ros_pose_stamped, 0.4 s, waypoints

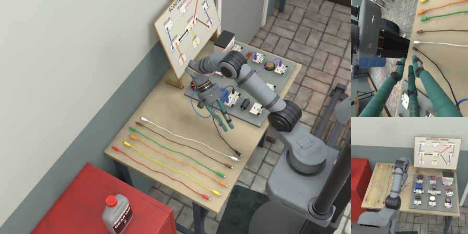R 419 -45 95, -72 27 -64, 55 79 -29, 24. Base. Camera 2 911 1653, 34 -46 -82, -85 -52 -6
pose: {position: {x: 0.4190, y: -0.0454, z: 0.0953}, orientation: {x: -0.328, y: -0.844, z: 0.005, w: 0.424}}
gripper: {position: 0.0238}
base: {forward: 0.0000, left: 0.0000, turn_left: 0.000}

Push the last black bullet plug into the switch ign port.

pose: {position: {x: 0.3994, y: -0.0122, z: 0.0321}, orientation: {x: -0.353, y: -0.819, z: 0.049, w: 0.450}}
